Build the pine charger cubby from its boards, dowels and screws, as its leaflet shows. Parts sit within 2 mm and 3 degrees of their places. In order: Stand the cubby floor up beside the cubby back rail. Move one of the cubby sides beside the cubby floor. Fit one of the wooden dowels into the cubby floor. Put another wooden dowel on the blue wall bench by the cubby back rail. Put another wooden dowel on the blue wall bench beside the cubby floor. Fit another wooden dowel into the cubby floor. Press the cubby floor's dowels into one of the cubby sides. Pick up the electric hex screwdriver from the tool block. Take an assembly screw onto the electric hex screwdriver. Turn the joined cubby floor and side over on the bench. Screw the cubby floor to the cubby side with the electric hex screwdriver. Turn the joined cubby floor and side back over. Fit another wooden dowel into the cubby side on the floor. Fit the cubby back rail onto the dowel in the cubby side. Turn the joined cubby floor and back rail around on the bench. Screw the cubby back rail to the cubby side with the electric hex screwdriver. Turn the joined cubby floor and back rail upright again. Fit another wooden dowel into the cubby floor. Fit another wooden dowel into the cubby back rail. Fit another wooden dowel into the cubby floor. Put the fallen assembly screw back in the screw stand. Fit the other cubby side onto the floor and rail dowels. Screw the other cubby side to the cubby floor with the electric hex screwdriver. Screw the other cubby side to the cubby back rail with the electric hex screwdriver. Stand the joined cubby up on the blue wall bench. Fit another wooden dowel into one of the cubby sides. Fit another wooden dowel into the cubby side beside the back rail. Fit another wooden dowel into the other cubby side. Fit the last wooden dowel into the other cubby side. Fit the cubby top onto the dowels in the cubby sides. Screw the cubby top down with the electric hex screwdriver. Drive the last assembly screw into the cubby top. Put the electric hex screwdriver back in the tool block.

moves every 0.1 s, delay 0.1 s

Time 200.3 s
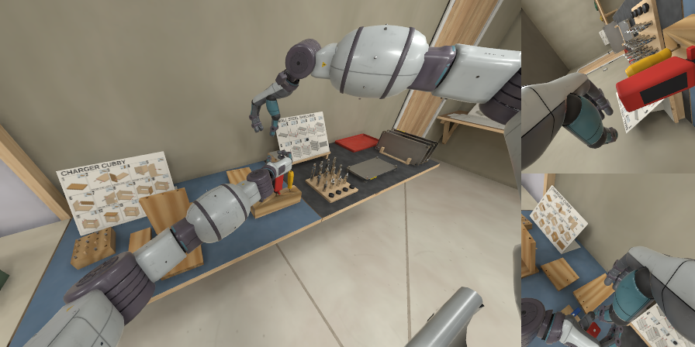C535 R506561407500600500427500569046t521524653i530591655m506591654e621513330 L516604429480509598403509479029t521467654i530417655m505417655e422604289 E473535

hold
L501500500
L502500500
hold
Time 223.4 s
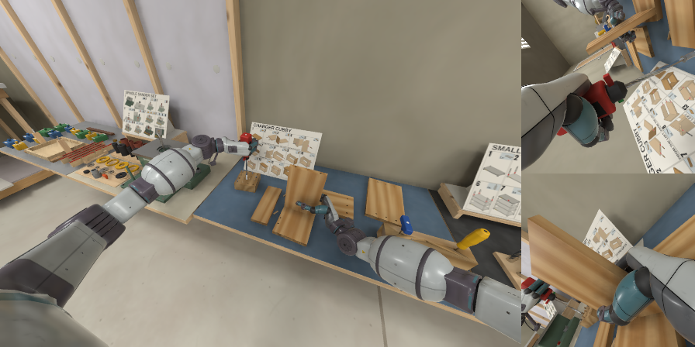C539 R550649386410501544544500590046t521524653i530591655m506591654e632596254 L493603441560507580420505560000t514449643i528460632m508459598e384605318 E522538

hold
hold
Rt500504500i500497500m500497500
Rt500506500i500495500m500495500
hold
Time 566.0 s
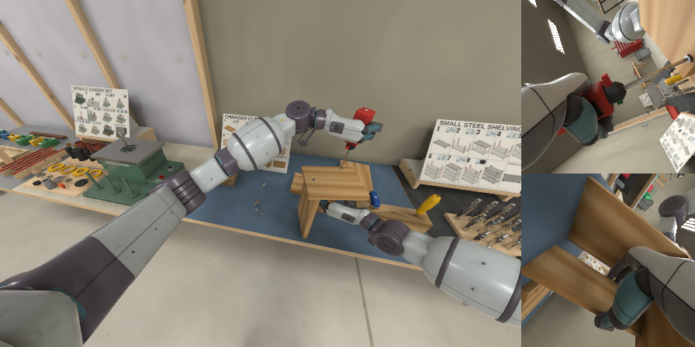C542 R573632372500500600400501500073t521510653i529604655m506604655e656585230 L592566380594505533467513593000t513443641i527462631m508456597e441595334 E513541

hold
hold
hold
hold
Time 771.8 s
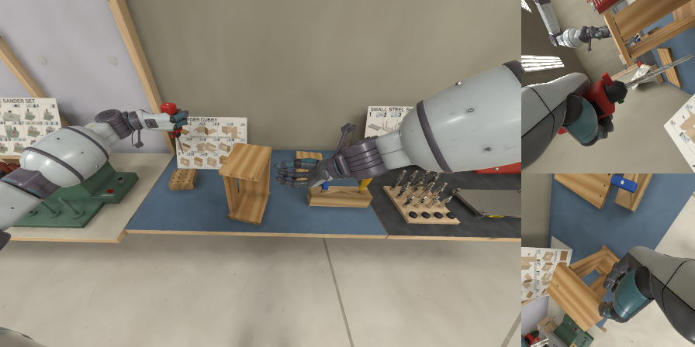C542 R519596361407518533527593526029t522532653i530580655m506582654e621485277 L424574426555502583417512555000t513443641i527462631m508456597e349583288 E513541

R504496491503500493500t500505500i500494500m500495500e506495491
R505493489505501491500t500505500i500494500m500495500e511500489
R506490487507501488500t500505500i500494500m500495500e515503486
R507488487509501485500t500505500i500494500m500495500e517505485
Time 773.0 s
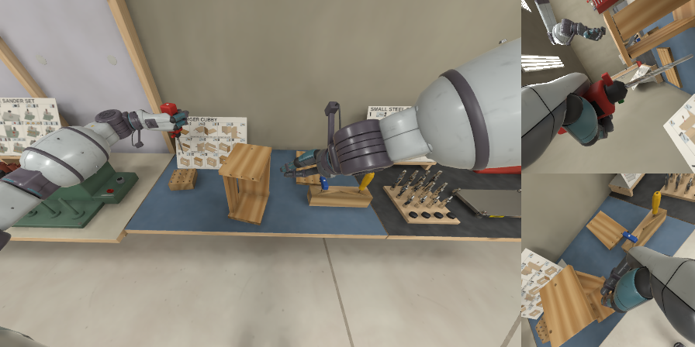C542 R522588355426556537567555551000t521548654i530565655m506565655e623481271 L424574426555502583417512554000t513443641i527462631m508456597e349583288 E513541

R484497523501488485500t505536483i498476488m501488494e476495519
R483497524501488485500t504529487i499480490m501492496e476498520
R483498524501488485500t503520491i498485493m500496498e477501520
R483498524501488486500t502512494i500490495m499499499e478503520
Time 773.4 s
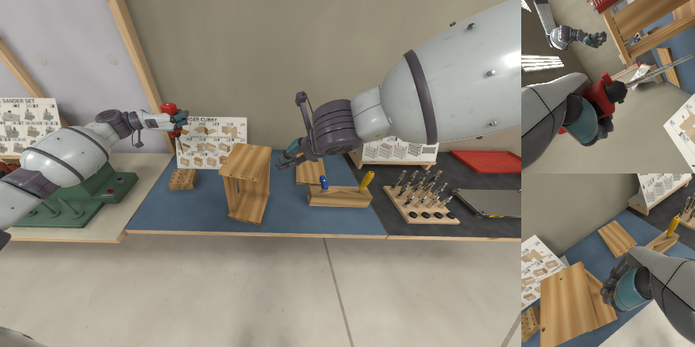C542 R517588364435571526568539562000t520554652i530563654m507561652e613479278 L424574426555502583417512554000t513443641i527462631m508456597e349583288 E513541

R483498524500488486500t502505497i502495498m499501501e479507521
R483498525500488486500t501497500i501500500m500504502e480509521
R482499524501488486500t500497500i500501500e480513522
R482499524501488485500e476509521
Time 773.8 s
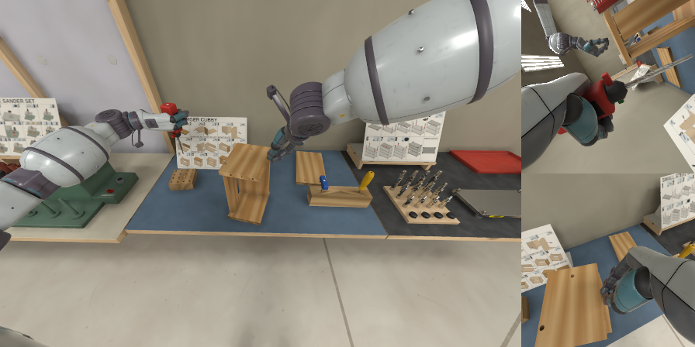C542 R510587373447584515562526574000t521552651i531564654m505562653e604481287 L424574426555502583417512554000t513443641i527462631m508456597e349583288 E513541

R482498524501488485500
R482498524501488486500t502513495i499491497m500495498e468501517
R481499524501488486500t504527488i498482492m501490495e473510519
R482499524501488485500t505534482i498477488m501488493e477517520
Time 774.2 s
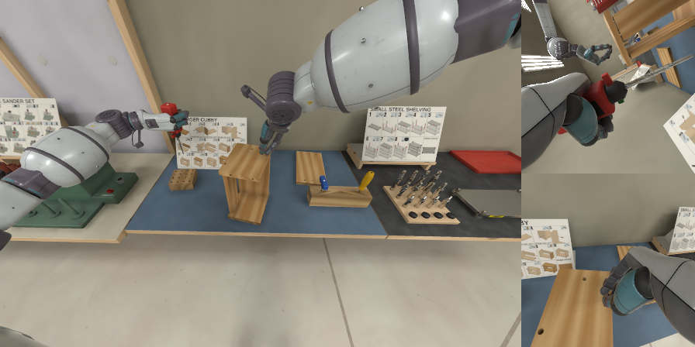C542 R504587383464593507553514584000t520551651i531564654m506564654e593483295 L424574426555502583417512554000t513443641i527462631m508456597e349583288 E513541

R482498524501488485500t504526487i497482491m501492495e477519520
R482500523500488486500t503517492i498488494m500495497e474516518
R481499524501487486500t504509496i503491497m500497499e470513517
R483503521501489487500t503502499i504496499m500499500e475517516
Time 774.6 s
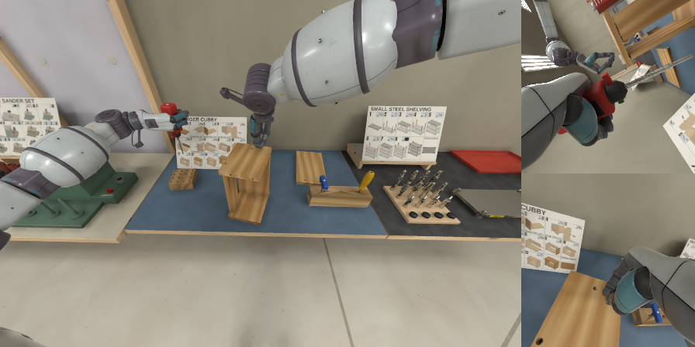C542 R497587393484599502539505592000t517556649i527564654m505563653e583490303 L424574426555503583417512554000t513443641i527462631m508456597e349583287 E513541

R486510516501491490500t500495501i499502501m500502501e482521515
R492514510501494494500t500492502i499504502m500503502e488517511
Rm500503501
R501502500501500499500t500495501
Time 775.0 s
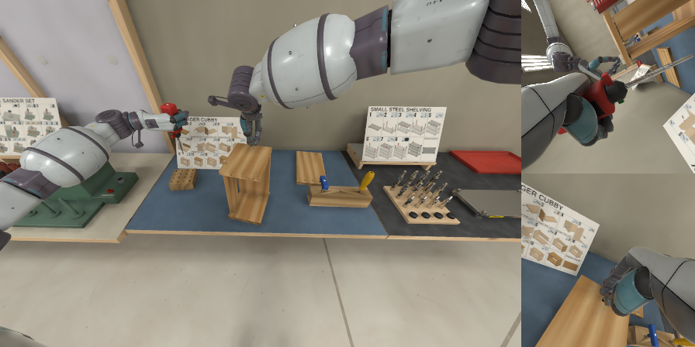C542 R493591400498600500527500596000t519553649i532565655m505564654e575498309 L424574426555502583417512554000t513443641i527462631m508456597e349583287 E513541

Rt502512496i499491496m500496498
Rt504528488i498480490m501490495
R500505500t505535483i497476487m501488493
R501513500t500487504i496506502m500502501
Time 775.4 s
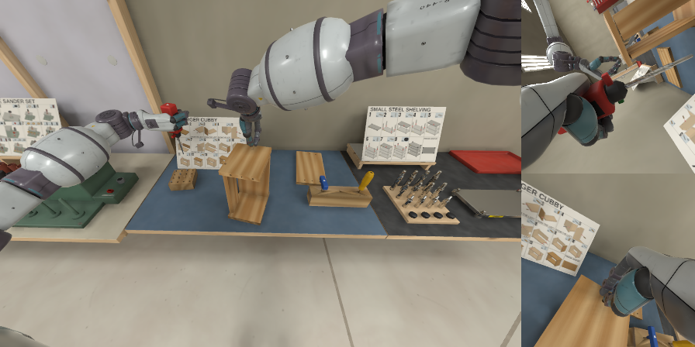C542 R493591400499600501527499596000t520555648i535560653m505563653e574498310 L424574426555502583417512554000t513443641i527462631m508456597e349583288 E513541

R502519499t499483506m501503502
R502518499t500483506i501509504
R501516499t500484506i502509504
R500516499t499483505m500503502
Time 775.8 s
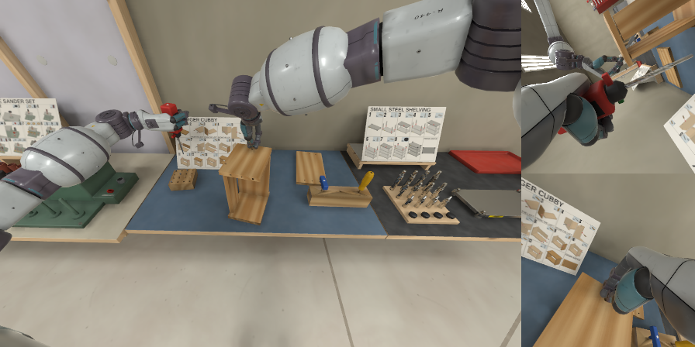C542 R493595401499600502527498596000t519562646i531559653m505563653e574500311 L424574426555502583417512555000t513443641i527462631m508456597e349583288 E513541

Rt499482505i502510504
Rt498482504i503511503m499503502
Rt498481504m499504503
R499519499t498478504i503512503
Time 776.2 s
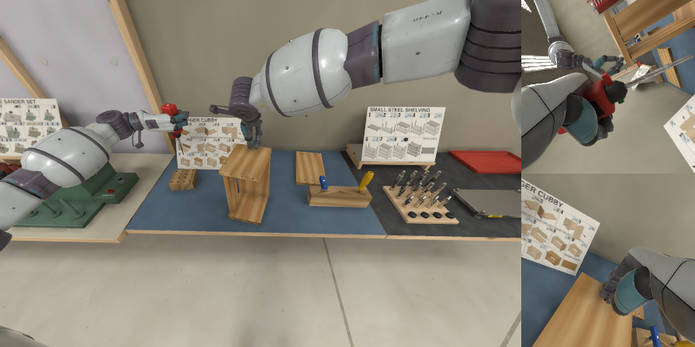C542 R493595401499600502527498596000t519560646i531557653m505562653e574500311 L424575426555502583417512554000t513443641i527462631m508456597e349583288 E513541

R499525500t498481504i503511503e500514505
R499527499e503521507
Re502518506
R498519498e504514504 Le498496499
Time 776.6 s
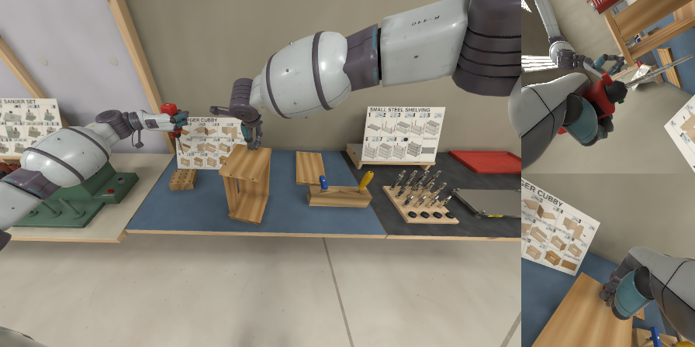C542 R493596402499600503527497596000t518556644i531554652m505560652e575502312 L424574426555502583417512555000t513443641i527462631m508456597e349583289 E513541

R498508498i504513504m498507505e506510502
R498497498t498484505m498507505
R498486498
R492483492m499506503
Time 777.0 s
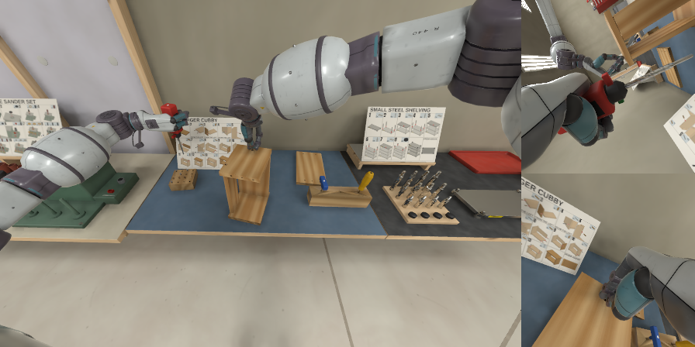C542 R493596401500600501527499596000t517553645i532556653m504562653e576505311 L423575426555502583417512554000t513443641i527462631m508456597e349583288 E513541

R479488482t502511497i500497499m501497498
R468498473t505527490i498486493m502490494
R464503471t507535486i497481489m502487492
R466504474t505524490i497487492
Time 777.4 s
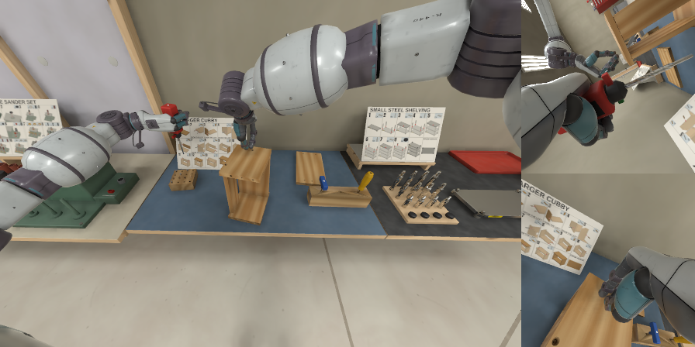C542 R486592395499600501527499596000t518552646i534556653m504563654e573502311 L424575426555502583417512555000t513443641i527462631m508456597e349583288 E513541

R470507477t503513495i499494497m502494497
R480510483t504506498i504494498m503494498
R491513491t505500500i506499501m503496499
R499515498t501492502i500507503m502498500
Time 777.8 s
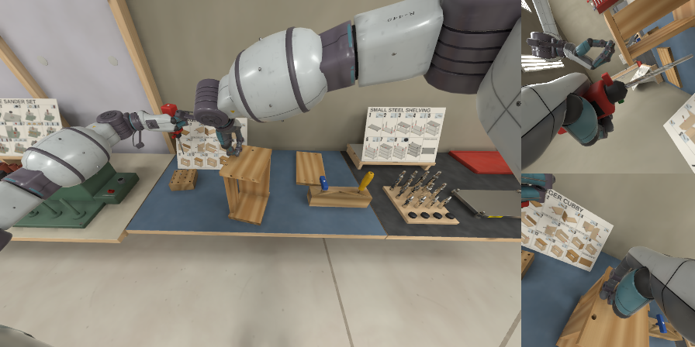C542 R474594385499600502527499596000t518559645i533553651m503564654e566501313 L424575426555502583417512555000t513443641i527462631m508456597e349583288 E513541

R501517500t499486504i500511504m501500500e497505502
R500517499t499485504i501511503m500502502e497505502
Rt499486504m499504502
R500512499
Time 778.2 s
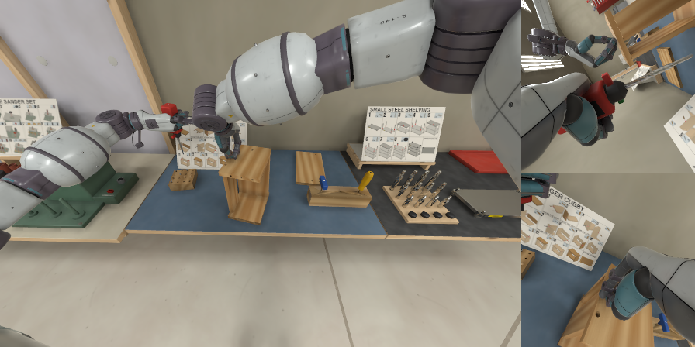C542 R473596386499600502527498596000t517552646i532557652m505563653e564501313 L424575426555503583417512555000t513443641i527462631m508456597e348582288 E513541

R500504500t501503500i501504502m500500501
R500495500t504520494i500494498m501495499
R500486500t506534487i498484492m501490496
R500478500t505530487i497482491m501490495
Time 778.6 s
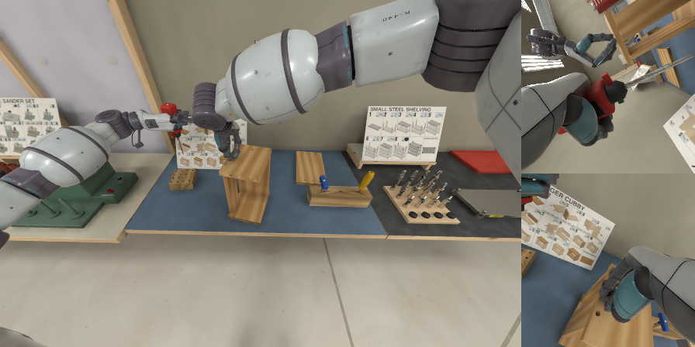C542 R473595384499600501527499596000t518548648i533559653m505563653e564500312 L424574426555503583417512554000t513443641i527462631m508456597e349582288 E513541

R500475499t504518492i498486493m501493496
R500481498t506511496i506490496m502496498
R500490499t505504498i506495498m502498499
Rt504497500i506500500m501500500
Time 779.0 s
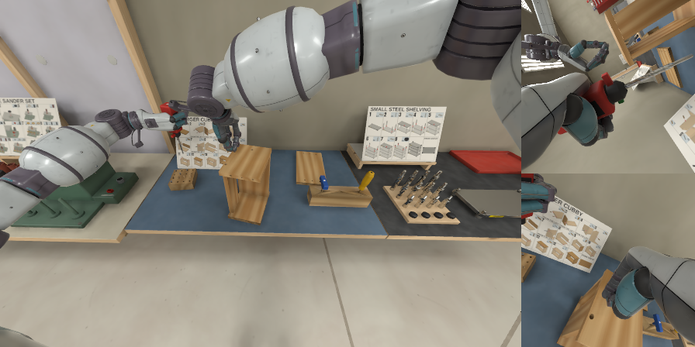C542 R473586384499600501527499596000t515554647i526559653m504562653e566496311 L423574426555502583417512555000t513443641i527462631m508456597e349582288 E513541

Rt500489502i501507503m500502501
Rt500487503i500508503m499503501
hold
Rt502509498i499493497m500497498
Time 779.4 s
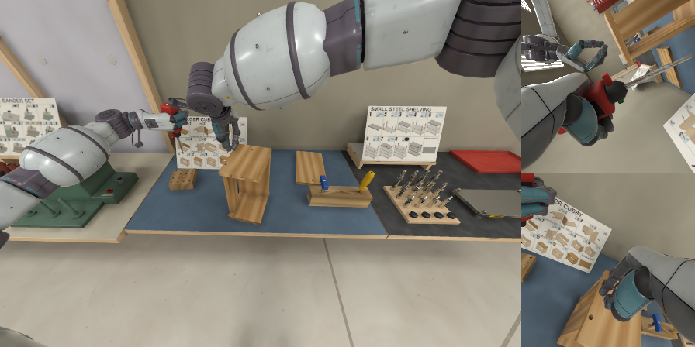C542 R473586384499600501527499596000t518546648i533564655m505564654e566496310 L424574426555502583417512554000t513443641i527462631m508456597e349582287 E513541

R501500500t504527491i498481492m501491496
R501500500t506534486i497477488m502488494
Rt504523491i495486493m502492496
Rt503511495i497495497m502495497
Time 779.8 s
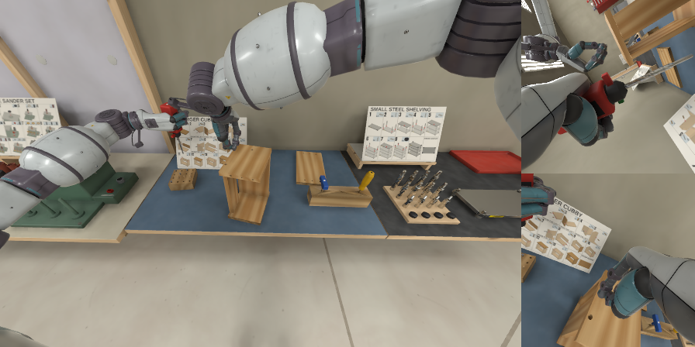C542 R473585384499600501527499596000t519557646i534554651m504561653e566496310 L424574426555502583417512554000t513443641i527462631m508456597e349582288 E513541

Rt504504498i502495498m501496498
Rt505498500i506499500m501497499 E502500
Rt501490503i501505503m500500501 E518496
Rt500484504i501510504m500503502 E544489
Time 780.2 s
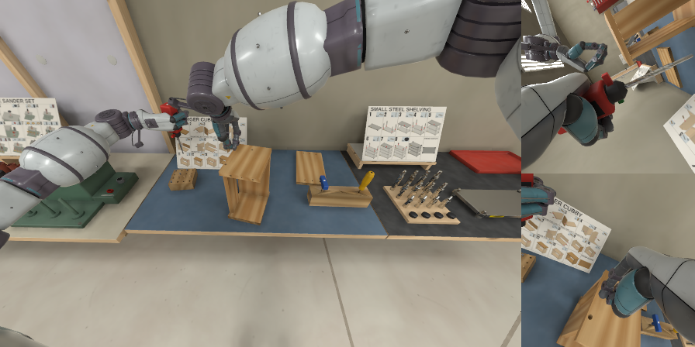C542 R474585384499600501527499596000t518557646i533556652m505563653e566496310 L424574426555502583417512555000t513443641i527462631m508456597e349582288 E513541

E569483
Rm500501500 E576481
Rt500498501i500503501 E560485
Rt501501501i499503501
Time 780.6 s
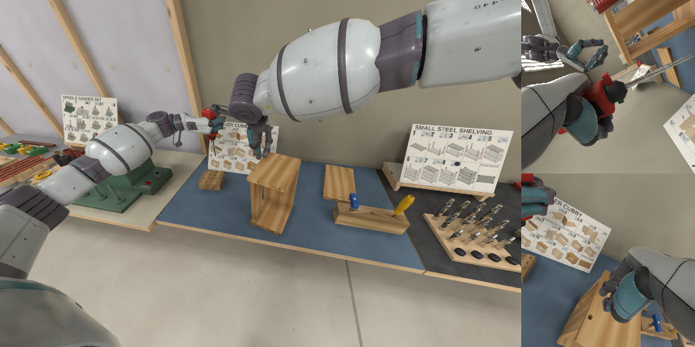C539 R508587386499600501547499588001t518542649i533561655m505566655e582497293 L468575437572502569431512571000t513443641i527462631m508456597e365583318 E526538

Rt502502502
Ri499500500m501499500
Ri499499499
hold
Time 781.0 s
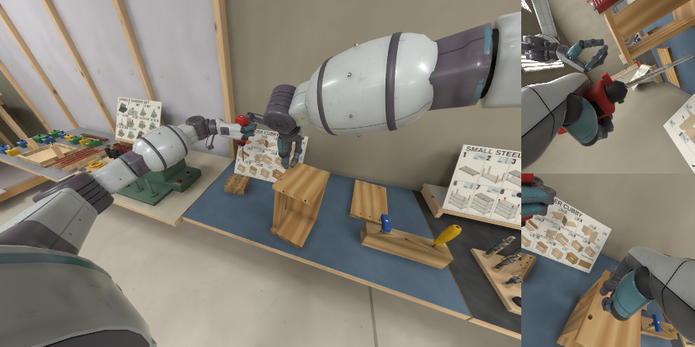C537 R527587383500600501557499582001t519543651i532564655m505565655e589498282 L494576439580502560440512579000t513443641i527462631m508456597e377584334 E533536

Rt501501500
Rt501503500i499499499m500499499
Rt503517495i499489495m500494497 L491510508500499501500
Rt505531488i498480490m501489494 L478525519500498501500
